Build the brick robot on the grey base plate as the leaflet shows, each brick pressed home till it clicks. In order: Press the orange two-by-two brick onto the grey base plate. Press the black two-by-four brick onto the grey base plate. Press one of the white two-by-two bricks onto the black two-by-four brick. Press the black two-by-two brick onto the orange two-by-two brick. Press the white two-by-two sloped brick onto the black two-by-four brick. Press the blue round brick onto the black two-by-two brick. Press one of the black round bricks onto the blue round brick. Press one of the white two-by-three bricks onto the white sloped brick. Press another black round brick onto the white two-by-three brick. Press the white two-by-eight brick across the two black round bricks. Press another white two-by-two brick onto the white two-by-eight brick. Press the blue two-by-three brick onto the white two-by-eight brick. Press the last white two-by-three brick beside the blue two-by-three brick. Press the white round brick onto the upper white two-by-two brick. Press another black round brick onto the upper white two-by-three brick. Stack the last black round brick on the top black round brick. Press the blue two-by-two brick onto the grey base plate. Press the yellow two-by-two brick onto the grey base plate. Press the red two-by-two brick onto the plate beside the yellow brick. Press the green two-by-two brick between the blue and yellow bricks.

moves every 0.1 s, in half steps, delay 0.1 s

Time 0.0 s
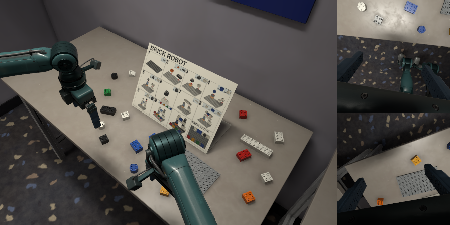C548 R495662323500600501431499573110e520624253 L433648381499600501568501427110e363592355

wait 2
L496498504
L492494508
L485492511502498498500
L479490517502496496500e480498493
L473486521502496496500e478494489
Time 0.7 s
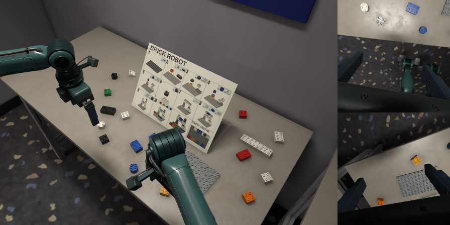C548 R495662323500600500431499573110e520624253 L430647382500600501569501428110e361593355

L469482525504496496500e476496489
L463480528504496496500e471500489
L457480530502496494500e467502488
L452480532502496494500e463504486
L446480532504496492500e459506484
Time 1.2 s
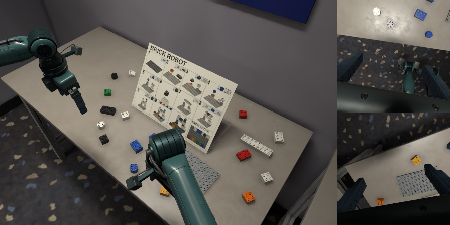C548 R495662323500600501431499573110e520624253 L419641391506600504572498431110e351592351

L442482531502496492500e457510484
L440486531502496492500e457514484
L439490529502496490500e457518484
L437492527501496488500e455522482
L437498525499498488500e457526484
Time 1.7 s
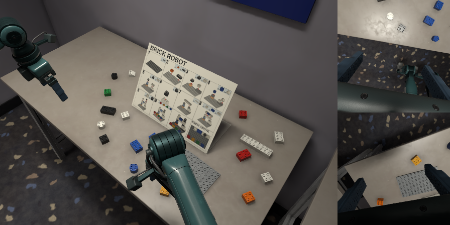C548 R495662323500600500431499573110e520624253 L404638398515599506574493433110e341596347

L439504523499500488500e459532486
L445512519499502486500e463536488
L451518516499504486500e464542490
L457522514499506486500e470544495
L463526512497508486500e476548497
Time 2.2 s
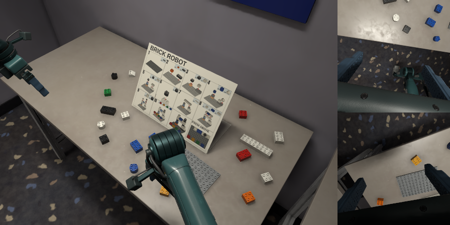C548 R495662323500600501431499573110e520624253 L389641403529596504571482431110e330606343

L473532513497512484500
L487534511499514484500e488550503
L498534508499516484500e494550508
L508534506499518486500e501548512
L518534507501520486500e507546516
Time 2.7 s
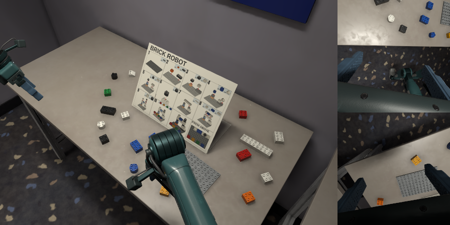C548 R495662323500600501431499573110e520623253 L385651406545589497555469422110e326622345

L526532507503522488500e513542521
L534526508503524488500e521536523
L540522506502524490500
L544520506504524492500
Re498500500 L548514508506524492500e531518523
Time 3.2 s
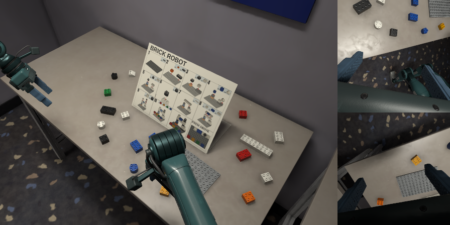C548 R495662323500600500431499573110e520624253 L394657408552585488535467412110e330630350

Re498500500 L550508508508524492500e533506524
Re498500500 L550500508510524494500e533500524
L548498506510524498500e537500526
L546492506512522501500e535494524
Re500498498 L544488506512522501500e533486520
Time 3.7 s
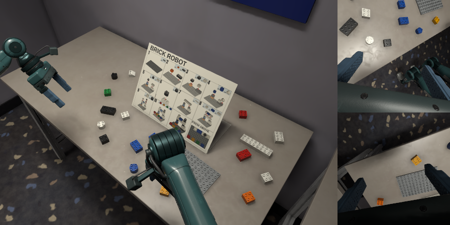C548 R495662323500600500431499573110e520623253 L408658410552584483510475404110e342632358

L540482508512520501500e535482516
L534478508514518501500e531480513
L530478507514518503500e528478511
L528476507514516503500e526478509
L524476507512514503500e524480507
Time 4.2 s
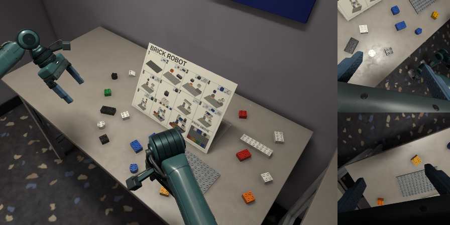C548 R495662323500600500431500573110e520623253 L417652412548587484494486401110e349628361

L518476507512512503500e518478505
L516476507512510505500e516476503
L514476505510508504500e514478501
L510480504508508502500e514484503
L506484504508506502500e510486502
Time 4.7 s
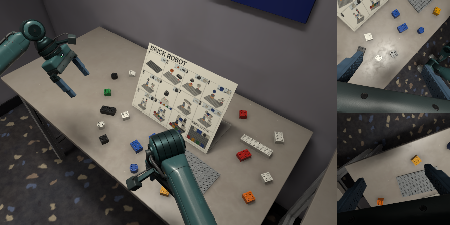C548 R495662323500600500431499573110e520623253 L421645414543590489483496401110e355621363

L506486504508504502500e506488500
L504488502506504500500e506490502
L502494500e504494502
hold
hold
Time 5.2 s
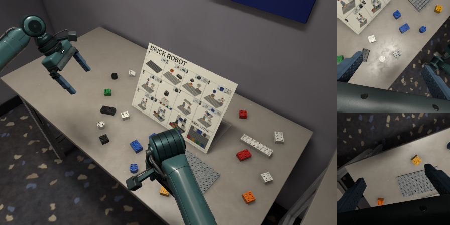C548 R495662323500600500431499573110e520623253 L422643415542590492481500402110e356619363

L500500500
hold
R500500500500500500460
R507504484500502500460e511494484
R518508459498506502460e526486459
R529512433498512504460
R536516414498516504460
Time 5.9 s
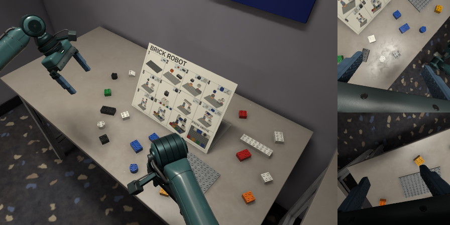C548 R497663319499600500433500574089e523622249 L422643415542590492481500402110e356619363

R539520404496518504465
R541520400496520506500
R541520398496522506500
R541520400496520506500
R541520402496520506500
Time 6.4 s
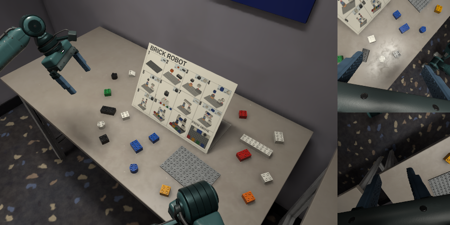C548 R508668293495600498447499585045e534626223 L422643415542590492481500402110e356619363

R541520402496520506500
R541518402496520506500
R541520402496520506500e489506395
R540518406496518504500e483504401
R536516412496516504500e478508409
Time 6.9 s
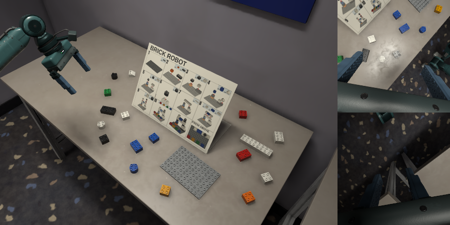C548 R520674266489599497464499593045e535630193 L422643415542590492481500402110e356619363

R529514427498514504500e475506427
R523512447498510504500e480502447
R514506467
R507502486
hold
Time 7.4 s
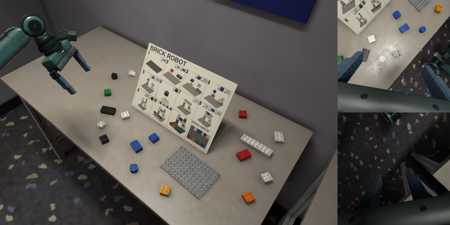C548 R527677248485599496475500597045e529632175 L422643415542590492481500402110e356619363

hold
hold
R500504500 L500504500
R500516500e500516500 L500516500e502516500
R500532500e500532500 L500532500e502532500
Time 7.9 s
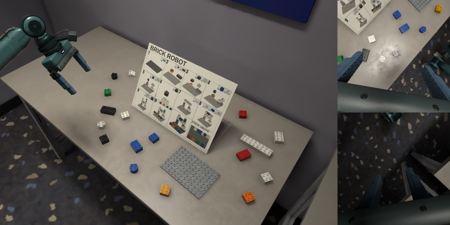C548 R527678248486599496475500597045e529632175 L422644415542590492481500402110e356619363

R500544500e500546500 L500544500e502544500
R500552500e500550500 L500552500e500550500
R500556500e500548498 L500556500e498550500
R500554500e500546498 L500554500e500548500
R500546500e500546500 L500546500e502544500
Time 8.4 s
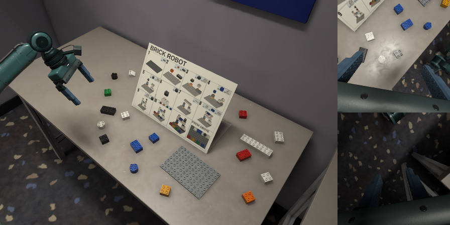C548 R527692248486599496475500597045e529643175 L422657415542590492481500402110e356631363

R500542500e500546500 L500542500e502544500
R500542500e500544500 L500542500e502544500
R500536500e500542500 L500538500e504542500
R500522502e500532500 L500522500e504530500
hold
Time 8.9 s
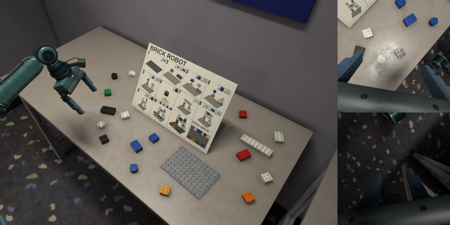C548 R527703248486599496475500597045e529656175 L422668415542590492481500402110e356643363

hold
hold
hold
hold
B501501500
B508503502
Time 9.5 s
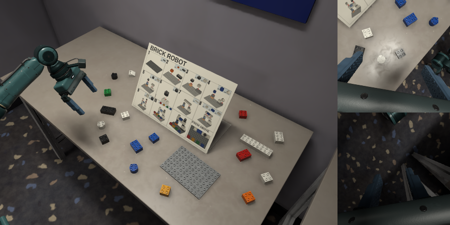C548 R527703248486599496475500597045e529657175 L422668415542590492481500402110e356645363

R500502500 B517506504
B528509506
B537513507
B545516509
B551518510
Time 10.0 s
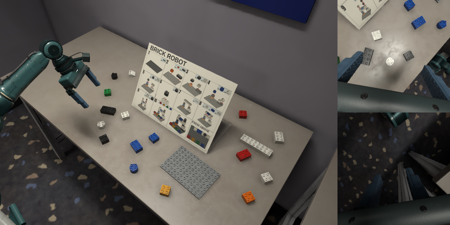C548 R532703260486599496473500596045e536657188 L425668425542590493482500402110e360645373

B556520511
B561522512
B563523513
B562522513
B560522512
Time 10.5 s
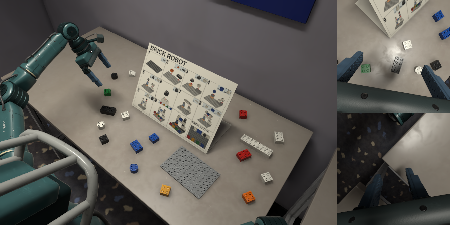C548 R548703300486599495468500595045e556657231 L432669459543590494487500401110e370645406

B557521512
B552519511
B545516509
B538513507
B528510506
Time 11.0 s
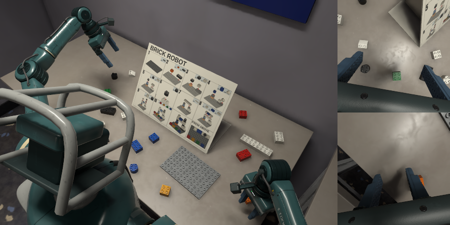C548 R558703330486599494465500594045e568657258 L436668485543590496491500400110e376645427

B519507504
L498498498 B509503502
hold
hold
hold
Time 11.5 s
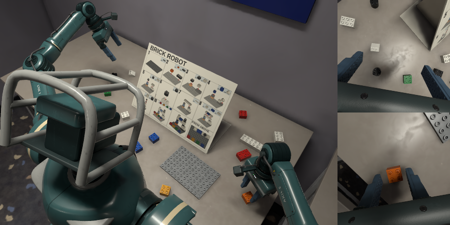C548 R561703340486599494464500593045e572657268 L438668494543590497492500400110e378645435

hold
hold
hold
R510516504 L497514480500502504460
R516532507 L492530460502504510460
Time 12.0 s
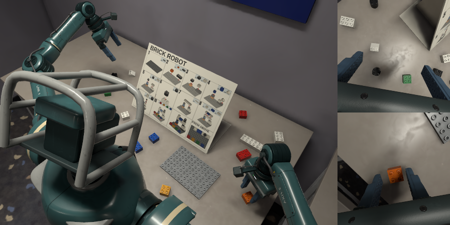C548 R562705341486599494464500593045e572658269 L437670492542591496491500400105e377645434

R512538505 L487544441501504518460
R504534502 L483552429501506524460
R500528500 L482556421503508528460
R500522500500500500476 L482556421503510528467
R500512500 L482558421503510530500
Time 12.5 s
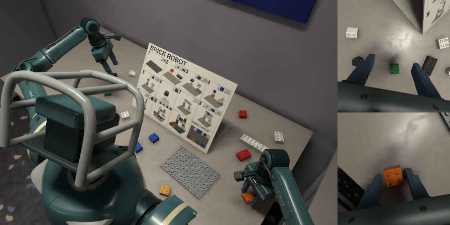C548 R564713341486599494464500593043e572660269 L434682475523597498486501401064e368650430

R500500500 L482558423505510530500
R498482500 L482556423505508530500
R492464502500498500500 L482554423503508528500
R468456508500492500500 L483550429503508524500
R439454515500484500500 L485546437503506522500
